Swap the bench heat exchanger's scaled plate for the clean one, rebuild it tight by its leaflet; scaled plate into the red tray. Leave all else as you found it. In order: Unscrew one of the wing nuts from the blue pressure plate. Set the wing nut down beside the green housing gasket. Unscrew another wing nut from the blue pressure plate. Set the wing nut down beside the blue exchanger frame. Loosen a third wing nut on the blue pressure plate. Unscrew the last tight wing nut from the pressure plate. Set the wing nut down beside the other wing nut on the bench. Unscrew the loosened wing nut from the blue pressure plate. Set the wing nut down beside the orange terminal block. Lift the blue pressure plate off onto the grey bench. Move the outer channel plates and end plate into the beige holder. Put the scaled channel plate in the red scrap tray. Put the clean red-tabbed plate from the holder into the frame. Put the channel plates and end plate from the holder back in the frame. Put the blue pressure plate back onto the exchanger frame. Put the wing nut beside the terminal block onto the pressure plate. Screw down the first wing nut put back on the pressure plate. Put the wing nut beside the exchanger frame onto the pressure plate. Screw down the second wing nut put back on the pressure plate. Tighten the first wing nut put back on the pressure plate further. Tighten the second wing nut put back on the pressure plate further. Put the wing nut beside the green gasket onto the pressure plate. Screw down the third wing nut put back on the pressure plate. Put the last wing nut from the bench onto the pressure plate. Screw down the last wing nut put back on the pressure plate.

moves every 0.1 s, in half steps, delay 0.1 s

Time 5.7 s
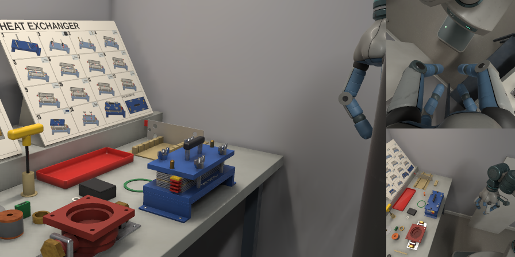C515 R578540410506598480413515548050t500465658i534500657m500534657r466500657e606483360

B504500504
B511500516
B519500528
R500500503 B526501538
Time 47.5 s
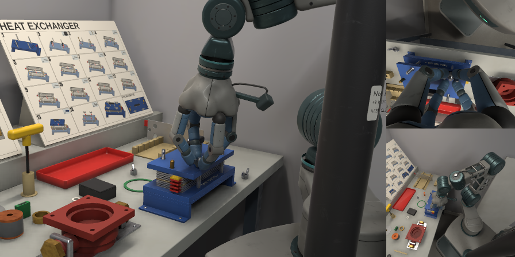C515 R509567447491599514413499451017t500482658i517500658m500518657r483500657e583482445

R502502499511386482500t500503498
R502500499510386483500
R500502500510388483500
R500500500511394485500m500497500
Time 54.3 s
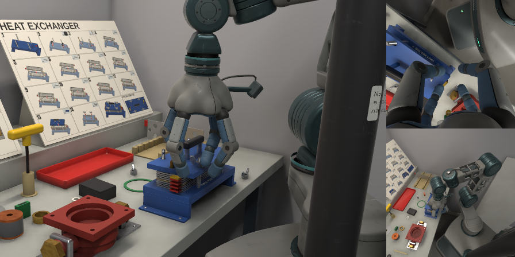C515 R507567438500600500443500418047t500471656i536500657m500536658r464500658e576482444

Rt500493502
Rt500493501
Rt500494501
R497500512t500495501
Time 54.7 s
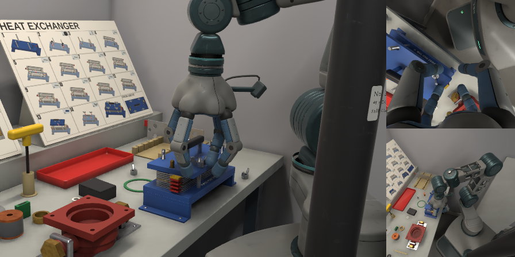C515 R508567438500600500443500418053t500465657i536500657m500536658r464500658e578482444

R491496529
R476496532
R461498524t500499500
R452500503
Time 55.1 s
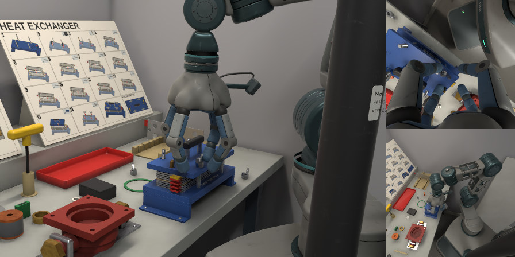C515 R505566443500600499442500418056t500461658i536500657m500536658r464500658e575481443

R456500480t500501500
R475498466t500503500
R493498460t500505499
R514500465t500506499
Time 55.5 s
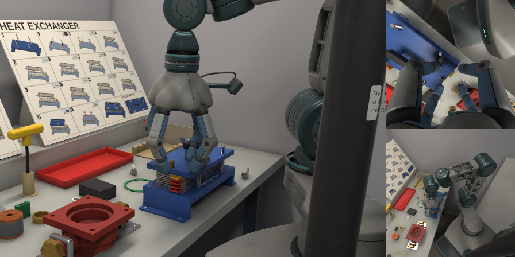C515 R498566439500600500442500418059t500459659i536500657m500536658r464500658e567481443

R533504474t500507499
R546504491t500505499
R553502511t500503499
R541500529t500499500
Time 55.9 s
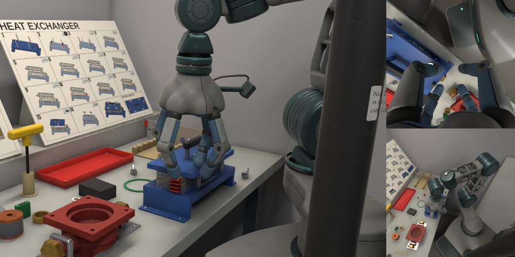C515 R504566435499600500443500418049t500469657i536500657m500536658r464500658e572481444

R518500541t500496501
R488498541t500495501
R465498533t500494502
R455500510t500495501
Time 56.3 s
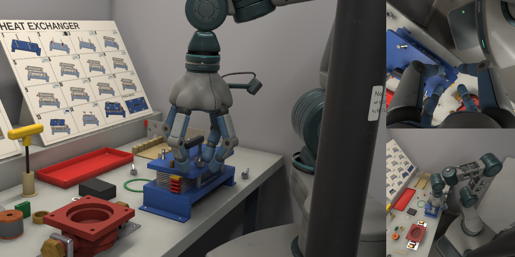C515 R506566443500600500443500418051t500467657i536500657m500536658r464500658e576482443

R453500487t500497501
R465498469
R484498462t500502499
R507500462t500505499
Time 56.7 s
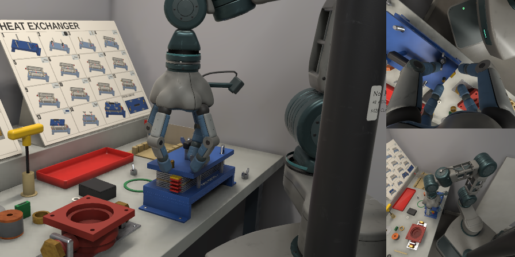C515 R498566440500600500442500418058t500459659i536500657m500536658r464500658e568481443

R525502469
R541504482t500505499
R552504499t500504499
R547502520
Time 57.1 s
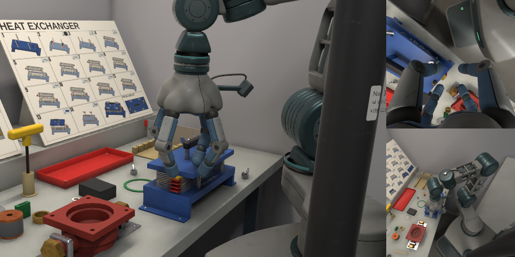C515 R503566436499600500443500418051t500466657i536500657m500536658r464500658e572481444

R528498539
R499498543t500496501
R477498537t500495501
R481500524t500495501
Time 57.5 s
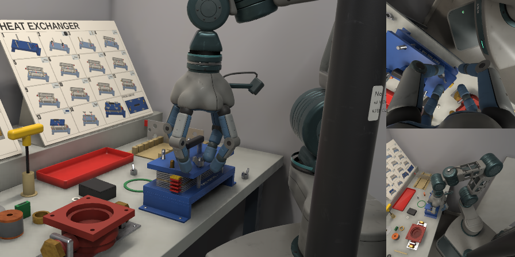C515 R507566442500600500443500418051t500467657i536500657m500536658r464500658e577482443

R504500512t500498501
R517500503
hold
hold
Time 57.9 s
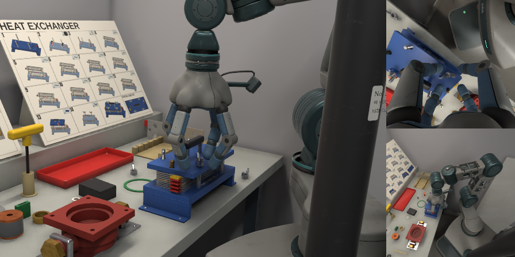C515 R507566445500600500443500418054t500463658i536500657m500536658r464500658e576481442

R500500500t500502500i499500500m500499500r502500500
R504500505500496500500t500506500i495500500m500495500r505500500
R507502510500490500500t500512500i489500500m500489500r511500500
R507504510500488500500t500506500i494500500m500494500r506500500
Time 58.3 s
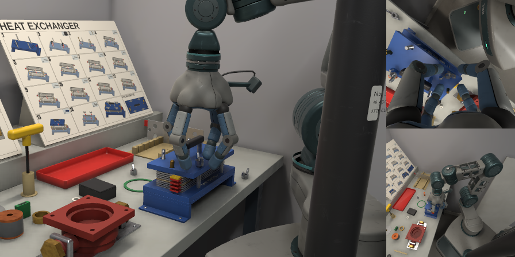C515 R507566446500600500444500417048t500467658i534500657m500534658r467500658e577482442

R506506508502490499500t500505498i494500498m500493498r507500498
R504506505502494499500t500506500i496500500m500495500r505500500
Rt500505500i496500500r505500500
Ri497500501m500497501
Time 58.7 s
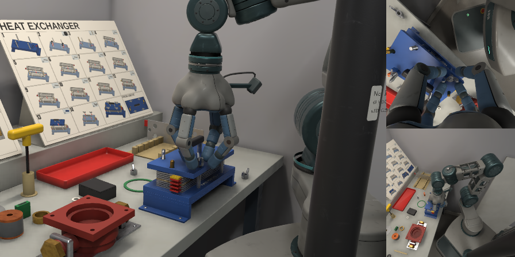C515 R508567447500600500450500414030t500476657i526500657m500526657r475500657e577482442

Rt500505500i496500500m500495500r505500500
Rt500505500i496500500m500495500r505500500
Rt500505500i495500500m500495500r505500500
Rt500505500i496500500m500495500r505500500
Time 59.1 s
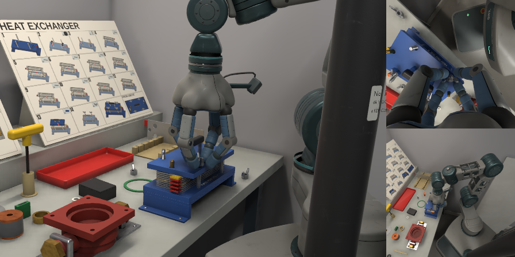C515 R508567447500600500450501414020t500482658i522500657m500521658r480500657e577482442

Rt500505500i496500500m500495500r505500500
Rt500503500i495500500m500495500r505500500
Rt500500499m500495500r500500499
Ri495500500m500500499r500500499
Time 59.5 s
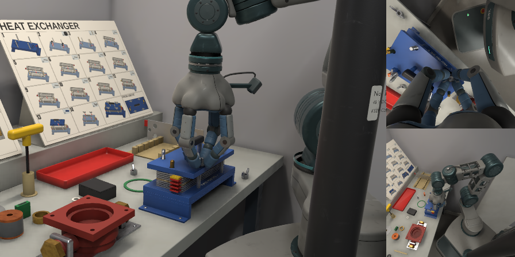C515 R508567447500600500450501414013t500485658i517500657m500517658r483500658e577482442

Rt500503499i499500500m500497499r503500499
Rt500507498i496500498m500493497r508500497
Rt500508497i493500496m500489495r512500495
Ri492500495
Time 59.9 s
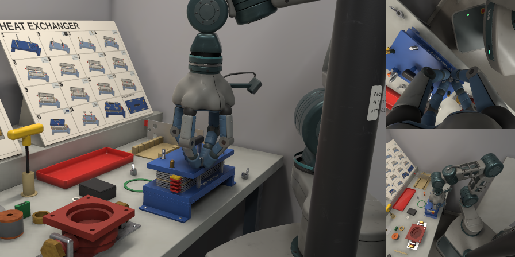C515 R508567447500600500450501414012t500485658i515500658m500516658r484500658e577482442

hold
hold
R500490500t500507496
R500478500i492500496m500489494
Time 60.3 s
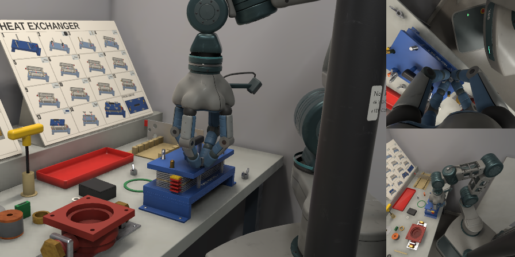C515 R509567447500600500450501414011t500485658i515500657m500516658r484500658e577482442

R500464500r511500495
R500458500t500508497
R500470500
Rm499488494r512500494
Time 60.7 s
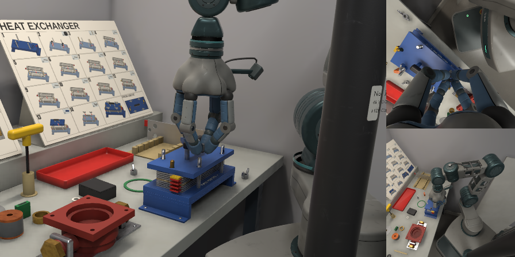C515 R508559447500600500450500414011t500485658i515500657m500515658r484500658e579482442

Rt500509496i490500496m499487494r513500494
Rm499487494
R501498504i490500495
R510490527500508500500t500509495i489500494m499486493r513500493
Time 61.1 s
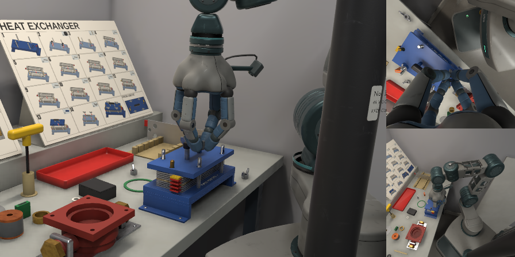C515 R508559447500600500450500414011t500486658i515500657m500515658r484500658e579482442

R519484556500520500500m499486493
R528486586500530500500m499486493
R536494607500534500500
R541498616500538500500
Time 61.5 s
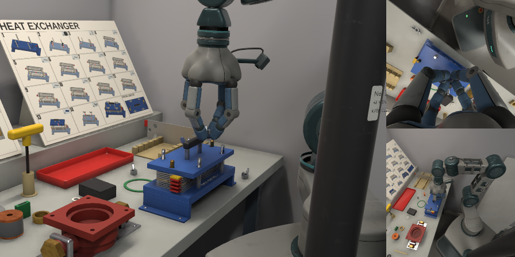C515 R513556461500600500437500422011t500486657i514500657m500515658r484500658e580482439

R542500618501538502500
R539508618503538500500e478494521
R538522613502538499500e474498536
R530556592502538499500
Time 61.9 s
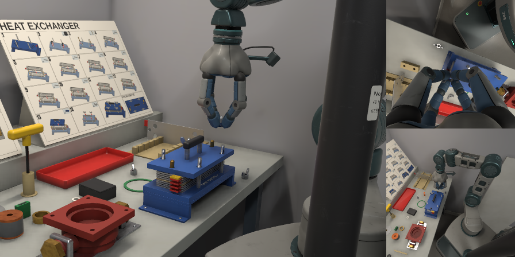C515 R521557485500600499418500442011t500486657i514500657m500515658r484500658e577480440

R520590565503538500500
R510608535503538500500
R506606515503534500500
R501584504503520500500
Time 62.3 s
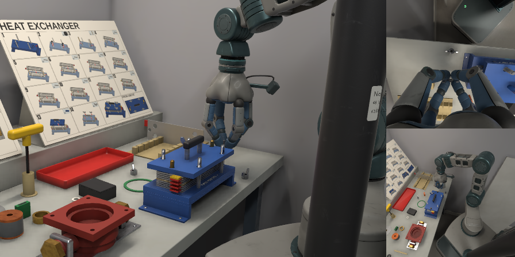C515 R525576497500600499406500467011t500486657i514500657m500515658r484500658e570481448

R500560500i490500495m499486493
R499540498m499486493
R499528498t500506497i492500496m499489495r510500495
R499512498t500502499i497500499m500496499r503500499
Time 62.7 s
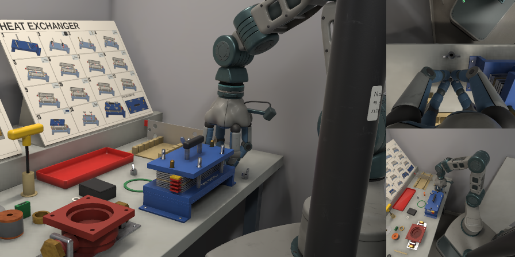C515 R525588498500600500404500472011t500486657i514500657m500515658r484500658e566483453

R500500500t500499500i501500500m500501500r499500500
Rt500497500i503500500m500503500r497500500
R500498500t500495499i505500499m500505499r495500499
Rt500489499i511500500m500511499r489500499
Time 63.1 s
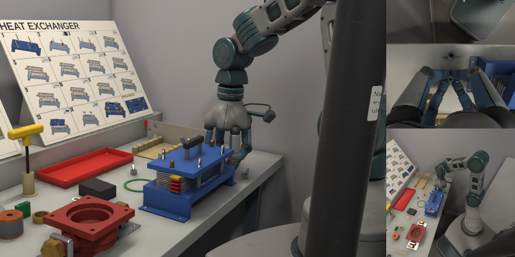C515 R525588498500600500404500472016t500483658i517500657m500518658r482500658e565483453

Rt500491500i509500501m500508500r492500500
Ri506500501m500505500r495500500
Rt500499500
R500494500
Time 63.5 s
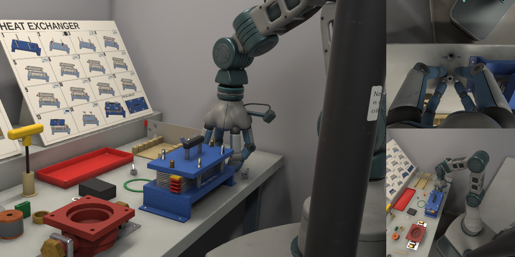C515 R525588497500600500404500472033t500474657i525500658m500526658r474500658e565483453

R500474500
R500446500500496500500t500494500i506500500m500506500r494500500
R496410498500476500500t500490500i510500500m500510500r490500500
R488386497500452500500
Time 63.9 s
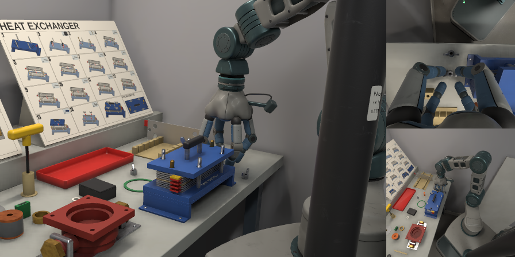C515 R525580497500600500405500469038t500471657i528500658m500528658r471500657e567482451

R468382491499438498500
R447398482499436498500
R424454474499438498500
R417512472499442498500
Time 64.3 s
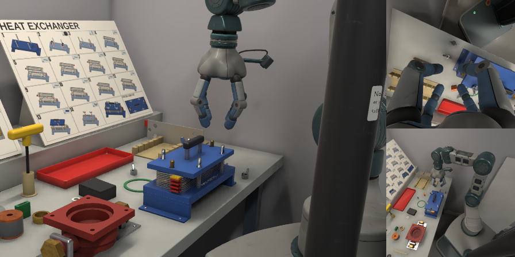C515 R517558495500600500426500433052t500464657i535500658m500536658r464500658e570481446

R443546483499464498500
R478548494
R500530497500498503500
hold
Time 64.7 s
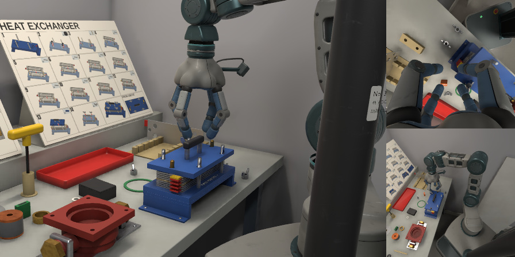C515 R507566491501600500442500418053t500464657i536500658m500536658r464500658e562482449

hold
hold
R480502483
R464504464502500499500
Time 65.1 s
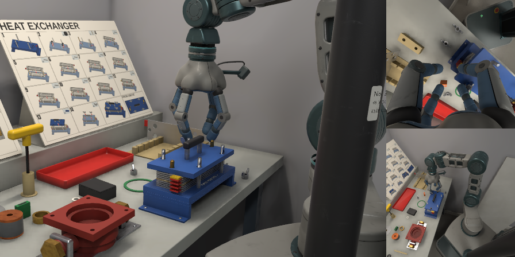C515 R507567491500600500442500418053t500464657i536500658m500536658r464500658e563482449

R477502455
R506498458m500507502
R538496470m500509502
R553498488m500509502
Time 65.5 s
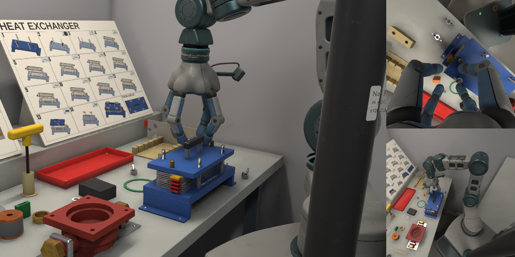C515 R505567483500600501442501418048t500464657i536500658m500531657r464500658e563481447

R552500509m500507501
R540500528m500501500
R516500538m500496499
R494500536m500492499
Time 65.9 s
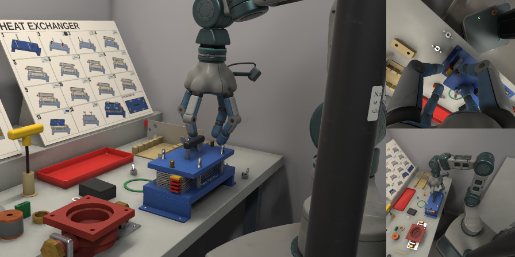C515 R513566486500600500443500418063t500464657i536500658m500546659r464500658e569481444

R472502530m500490498
R454506522m500490498
R446506500m500493499
R452502478
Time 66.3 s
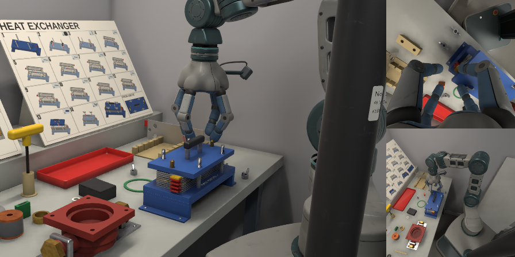C515 R508567490501600500443500418050t500464657i536500658m500533656r464500658e563481448

R476498463m500503501
R503496460m500506502
R532496469m500508502
R550498481m500508502
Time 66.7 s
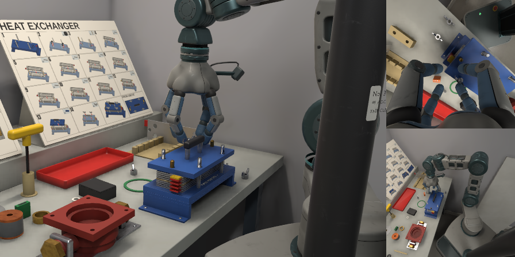C515 R504566484500600501442501418047t500464657i536500658m500530656r464500658e562481447

R554500503m500508502
R543500525
R521500539m500499500
R498500538m500495499
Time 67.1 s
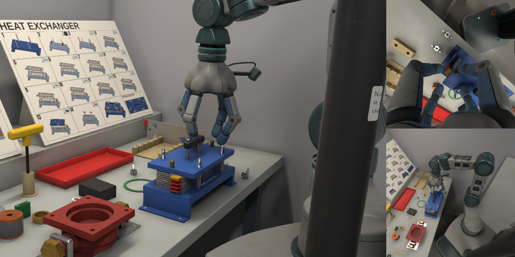C515 R513566485500600500443500418060t500464657i536500658m500543659r464500658e569481444

R478502531m500492499
R459504522m500491498
R446506505m500493499
R448502483m500496499
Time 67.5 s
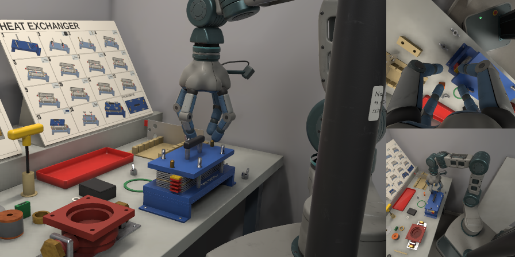C515 R509566490501600499443500418052t500464657i536500658m500535657r464500658e564481448

R468498466
R492496459m500505501
R522496462m500507502
R543498474m500508502
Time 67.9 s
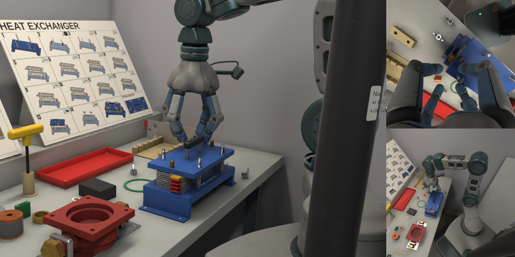C515 R504566484500600501442501418046t500464657i536500658m500530656r464500658e562481447

R552500497m500508502
R548500522m500504501
R526500535
R506500538m500496500
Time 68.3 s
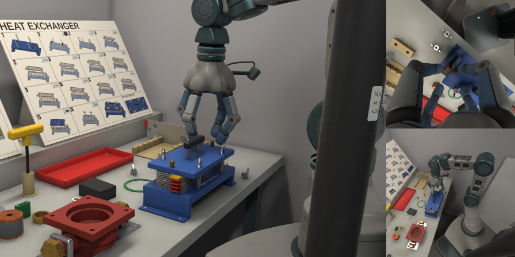C515 R513566485500600500443500418060t500464657i536500658m500543659r464500658e569480444

R485502533m500494499
R467504526m500492499e473506527
R447504509m500492498
R446502487
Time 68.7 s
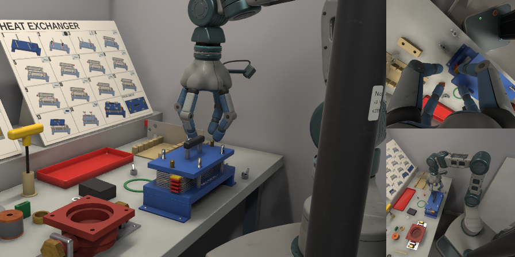C515 R510566490501600499443500418054t500464657i536500658m500537658r464500658e565481448

R459500471
R483498460m500504501
R513498461m500507502
R525498467m500508503
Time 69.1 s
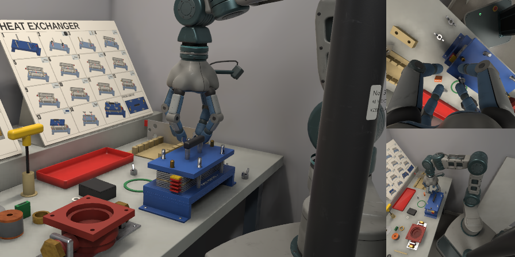C515 R504566485500600500442501418046t500464657i536500658m500529655r464500658e562481448

R512500479m500508503
R490498493m500504501
R483500497m500501500
Rm500499499
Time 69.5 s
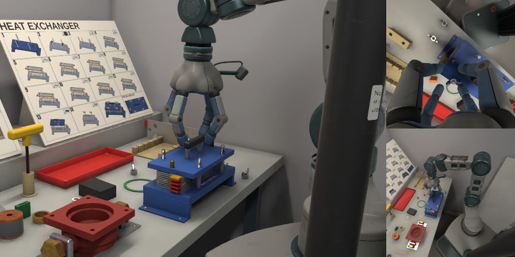C515 R505566481500600500443501418054t500464657i536500658m500537658r464500658e565481446

hold
hold
R495502496498488501500t500504500i495500500m500495500r505500500
R494504492498474501500t500510500i489500500m500489500r511500500
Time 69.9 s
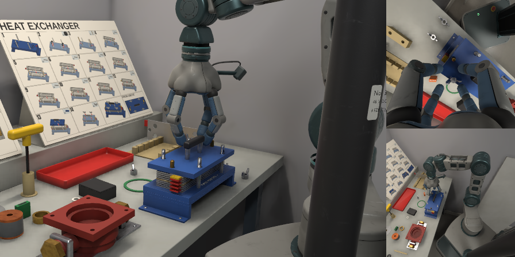C515 R504566481500600500443500418053t500464657i536500658m500536657r464500658e564481446

R493504490500470500500t500511500i489500500m500488500r512500500
R494504492500472500500t500502500i496500499m500497499r504500499
R496504495500482500500t500505498i491500497m500492497r509500497
R499504498t500504500i495500500m500495500r505500500
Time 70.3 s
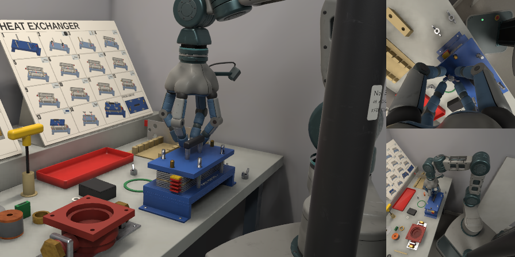C515 R503567479500600500461500408035t500473657i526500657m500526657r474500657e564481446

Rt500503501i497500501m500497501r503500501
Rt500502501i498500501m500499501r502500501
Rt500504501i496500501m500497501r504500501
Rt500505500i495500500m500496500
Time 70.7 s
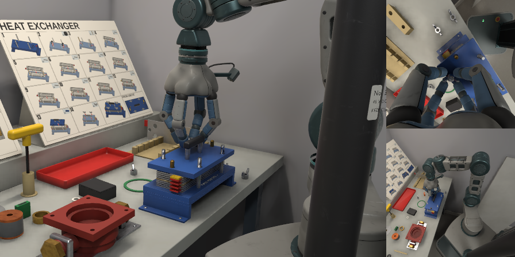C515 R503567479500600500462500408026t500477657i521500657m500522657r479500657e564481446

Rt500505500i495500500m500496500r505500500
Rt500506500i494500500m500495500r506500500
Rt500505500i495500500m500495500r506500500
Rt500505500i500500499m500495500r501500500
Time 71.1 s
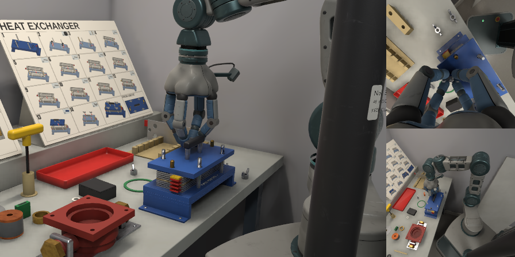C515 R503567479500600500462500408015t500484658i516500658m500517657r484500658e564481446

Rt500502499i497500498m500499499r503500498
Rt500505497i491500496m500494497r508500496
Rt500507495i486500494m500490494r513500493
Rt500509495i485500493m500487493r514500493
Rt500508496i486500493
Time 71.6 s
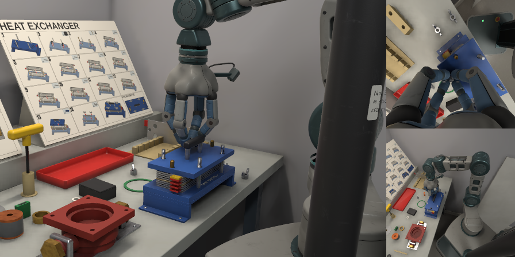C515 R503567479500600500462500408012t500485657i515500658m500516657r485500658e564481446

Rm500488494
hold
hold
R500490500
R500478500
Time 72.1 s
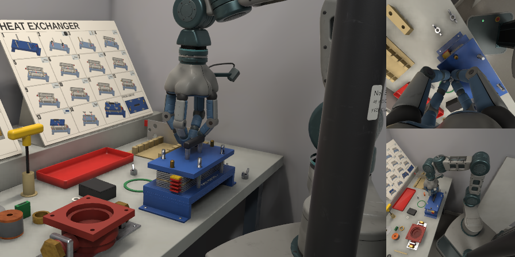C515 R503567479500600500462500408011t500486657i515500658m500516657r485500658e564481446

R502464499
R500458500
R500470500
hold
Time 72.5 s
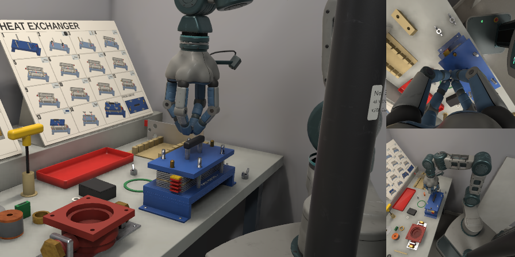C515 R503560479500600500462500408011t500486657i515500658m500516657r485500658e565481445

hold
hold
R483490517500514500500
R463482537500528500500
R441486558500540500500
